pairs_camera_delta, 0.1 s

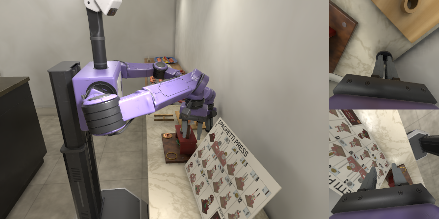R 104 97 788, -2 91 42, -97 -12 22, 44. L 273 112 1260, 11 96 25, 81 -23 53, 11. Base. Camera 673, 1 -91 -41

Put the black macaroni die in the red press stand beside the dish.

R: position x=+0 y=+0 z=+0 | L: position x=+0 y=-62 z=-29 rotation rx=-0.1 ry=-0.1 rz=+0.1 grip=-11
